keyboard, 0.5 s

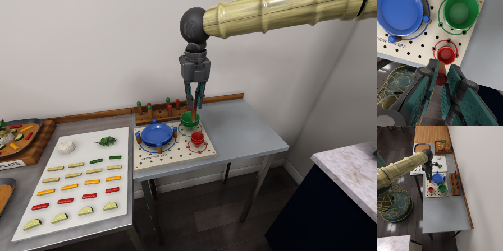R 20 321 530, 0 100 1, 97 0 24, 15. Base. Head -4 39. Camera 548, 0 63 78, 100 0 0

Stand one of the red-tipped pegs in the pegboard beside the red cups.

> d22 f96 s30 x15
